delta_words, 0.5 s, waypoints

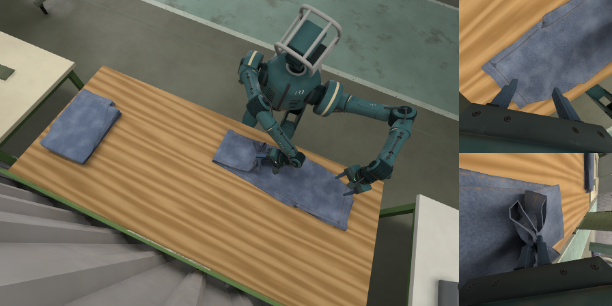R 240 1050 424, -71 64 30, -59 -77 25, 8. L 588 931 248, -13 99 -4, -29 0 96, 70. Base. Camera 1112, 7 92 39, 100 -8 0

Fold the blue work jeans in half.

R right 7 down 4 near 3 tipnear 1 tipright 3 close 3 L right 0 B500500500
